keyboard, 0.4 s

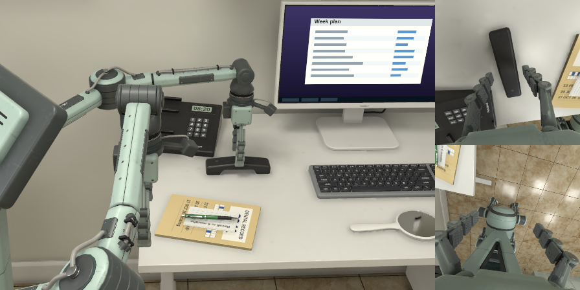R -108 697 857, 0 100 0, 7 0 -100, 116. L 83 912 1428, 0 100 0, 7 0 -100, 68. Camera 971, 2 53 85, 100 -3 0

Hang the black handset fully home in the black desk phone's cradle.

L> f25
